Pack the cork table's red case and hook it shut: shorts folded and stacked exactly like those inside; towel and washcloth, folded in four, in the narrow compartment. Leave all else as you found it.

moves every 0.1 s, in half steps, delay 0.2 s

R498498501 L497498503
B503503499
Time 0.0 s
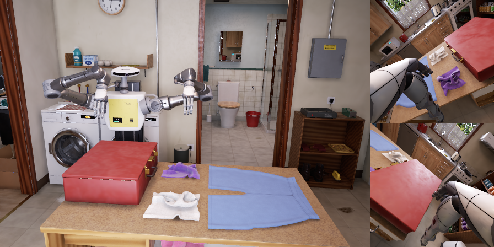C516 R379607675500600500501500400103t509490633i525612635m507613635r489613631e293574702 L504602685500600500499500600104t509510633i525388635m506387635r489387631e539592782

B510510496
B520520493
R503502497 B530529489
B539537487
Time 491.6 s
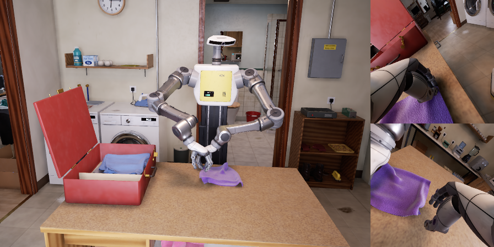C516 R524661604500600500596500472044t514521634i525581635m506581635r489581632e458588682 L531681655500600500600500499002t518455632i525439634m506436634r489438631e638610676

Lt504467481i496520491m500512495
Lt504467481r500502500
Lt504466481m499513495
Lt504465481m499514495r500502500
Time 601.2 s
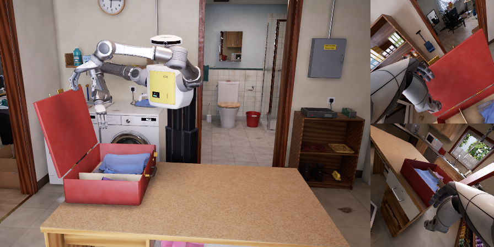C516 R367638718505599487536486408043t514521634i525581635m506581635r489582632e335548820 L376557606492600501599508494064t512490634i525409635m507409635r488409632e489521624

L464480517
L464480517
L466482518
L467484516
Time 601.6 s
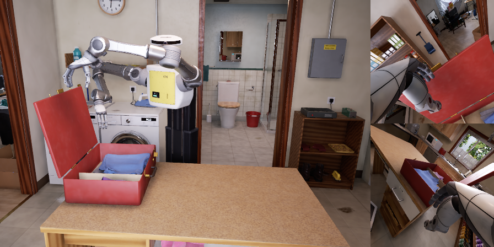C516 R367638718505599487536486408043t514521634i525581635m506581635r489582632e335548820 L367553609492600501599508495064t512490634i525409635m507409635r488409632e480520628

L469492514
L470498510
L473502507e459506522
L473504507e458504524
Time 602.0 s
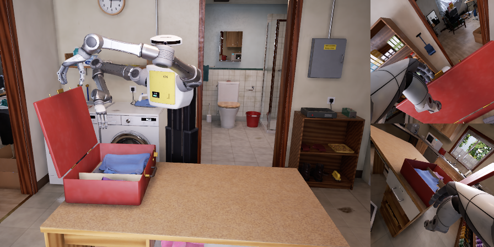C516 R367638718505599487536486408043t514521634i525581635m506581635r489582632e335548820 L360551612492600501599508494064t512490634i525409635m507409635r488409632e472520632

L473504509
L473506507
L475506508
L475506508
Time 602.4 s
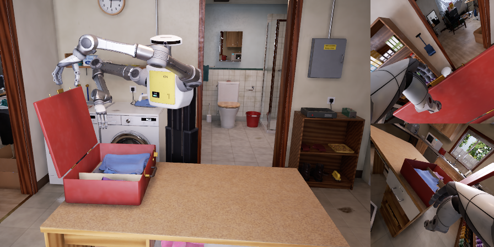C516 R367638718505599487536486408043t514521634i525581635m506581635r489582632e335548820 L353552614492600501599509494064t512490634i525409635m507409635r488409632e464521636

L473504507
L473504507
L473506509
L477506508
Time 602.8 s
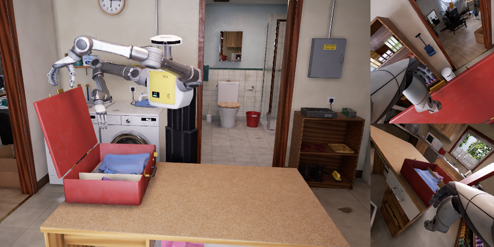C516 R367638718505599487536486408043t514521634i525581635m506581635r489582632e335548820 L348554614491600501599509494064t512490634i525409635m507409635r488409632e458523640

L488502507
hold
hold
hold
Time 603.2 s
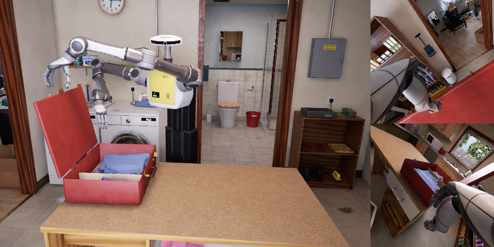C516 R366638718506599487536486408043t514521634i525581635m506581635r489582632e335548820 L342555616492600501599508494064t512490634i525409635m507409635r488409632e450525647

L508500502
Lt500499500i500501500
L508508502
L514518502
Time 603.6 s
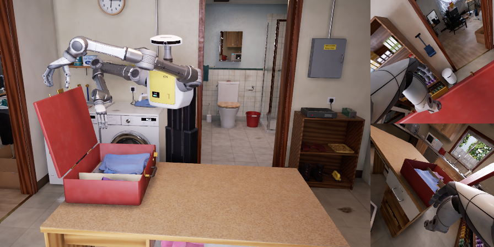C516 R367638718505599487536486408043t514521634i525581635m506581635r489582632e335548820 L342555615491600500599509495064t512490634i525409635m507409635r488409632e450525646

L516522500
L518522501m500501500r500501500
L516522502
L513522504e511506489
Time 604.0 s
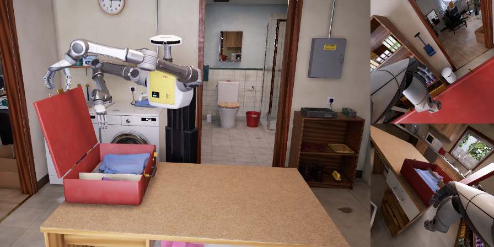C516 R367638718506599487536486408043t514521634i525581635m506581635r489582632e335548820 L343559615491600500599509495063t512489634i525410635m507409635r488409632e455526641

L513520504
L513518504t500499500i500501500
L512516501
L513516499
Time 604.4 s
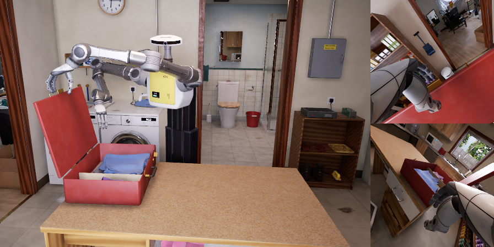C516 R367638718506599487536486408043t514521634i525581635m506581635r489582632e335548820 L345563615491600500599509495063t512489634i525410635m507410635r488409632e459527638

L513516499
L514516502t500499500i500501500r500501500
L518508503m500501500
L523498500
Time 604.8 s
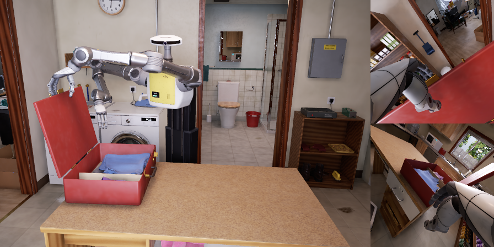C516 R367638718506599487536486408043t514521634i525581635m506581635r489582632e335548820 L347567615491600500599509495062t512488634i525411635m507410635r488409632e461528635

L527494499
L527494501
L525494501m500501500r500501500
L523494500i500501500m500501500r500500499
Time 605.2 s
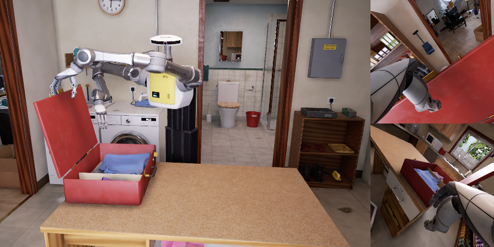C516 R367638718506599487536486408043t514521634i525581635m506581635r489582632e335548820 L350568615491600500599509495060t512488634i525411635m507410635r488410632e465528633

L523494500t500495500i500503500m500502500r500501500
L525494501499500502500t500491499i500506500m500503499
L527492501t501486499i499509500m500505499
L527494501t500503500i500502500m500503500r500503500e516492494
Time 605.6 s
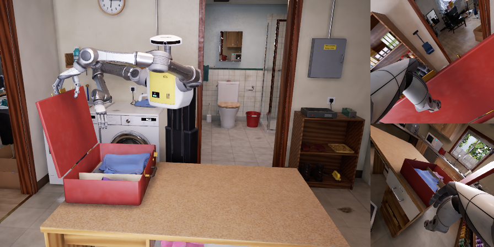C516 R367638718506599487536486408043t514521634i525581635m506581635r489582632e335548820 L354567615491600500599509494058t513485634i525410635m507410636r488409631e471526630

L527494499
L527494499t499507500i500501500r500502500
L529494500502500501500t500502500i500502500m500502500
L531494500t500499500i500501500m500501500r500501500
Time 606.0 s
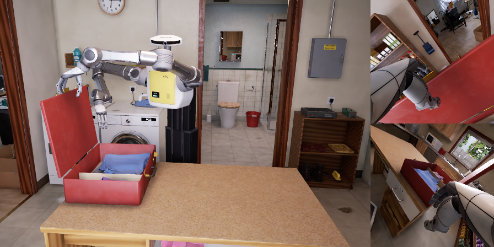C516 R367638718506599487536486408043t514521634i525581635m506581635r489582632e335548820 L358566615490600500599510495055t513483634i525412635m507412636r488411632e474524628

L534494499t500494500i500503500m500502500
L535494499499500502500t501490499i500506499m500503499r500502500
L535494499t501487499i500508500m500505499
L533496501t500502500i500501500m500501499
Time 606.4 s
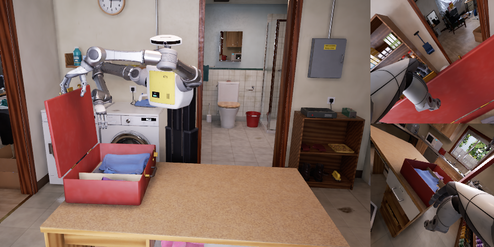C516 R367638718506599487536486408043t514521634i525581635m506581635r489582632e335548820 L364565615490599500599510495053t513481634i525412635m507412636r488411632e482523625

L534496499t499508501i500501500m500502500r500502500
L534496499m500502500r500502500
L534496499i500503500m500504500
L533498501t500499500i500501500m500501500r500501500e524494496
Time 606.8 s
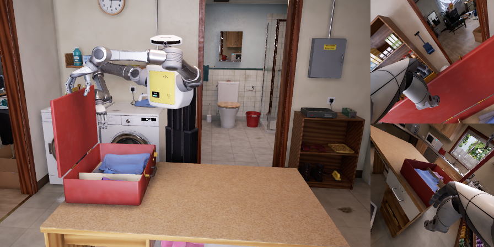C516 R367638718506599487536486408043t514521634i525581635m506581635r489582632e335548820 L369565614489599500599511495050t514479634i525413635m507413635r488413632e487523624

L533498501501500502500t500494500i500503500m500501500
L534498499t501489499i499505500m500502500r500502499
L534498499t501486498i499508499m500504499
L534498499t499504500i500503500m500503500r500503500
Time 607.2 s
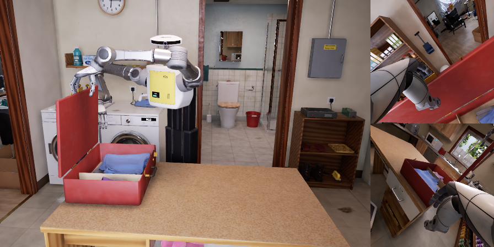C516 R367638718506599487536486408043t514521634i525581635m506581635r489582632e335548820 L375565614488599500599512495048t514479634i525414635m507414635r488414632e495521622

L533500501m500503500
L534500499i500502500
L534502499i500503500m499503500
L534502499499500502500t500499500i500502500m500502500
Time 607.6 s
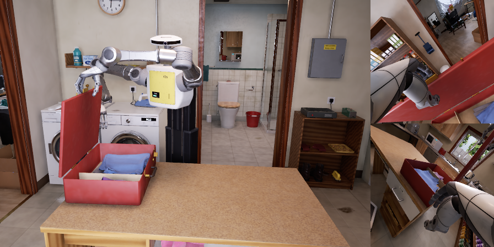C516 R367638718506599487536486408043t514521634i525581635m506581635r489582632e335548820 L380565614488599500599512495045t514478634i525416636m507416635r488416631e499521621

L533502501t500494499i500503499m500502499r500501500
L534502499t500499500i500501500m500501500r500502500
L533504501t500498500i500503500m500502500r500505500
L532504498t500501501i500501500m500501500r500502500e523500498
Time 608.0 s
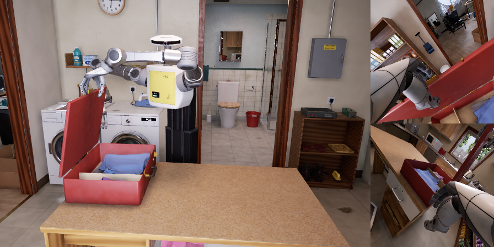C516 R367638718506599487536486408043t514521634i525581635m506581635r489582632e335548820 L387566613487599500599513495043t514477633i525418635m507417635r488417631e507522620

L532506498502500501500t500496499i500503499m500502499e525500499
L533504501t500501500i500501500
L533506501t500497500i500503500m500502500
L532506498499500502500t500493499i500506499m500503499r500502499
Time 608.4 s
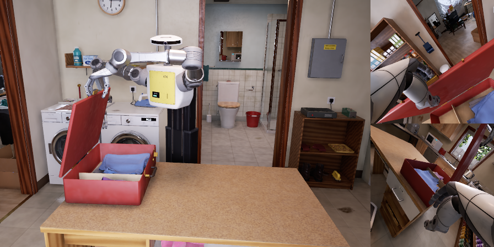C516 R367638718506599487536486408043t514521634i525581635m506581635r489582632e335548820 L392567613487599500599513495043t514477634i525418635m507418635r488419632e511521620

L532508498t501486497i499509498m500505499r500503499
L531508500t500489498i499508499
L531506500t500495499m500504500
L529508500t498511503i500497501m500500501r500500501
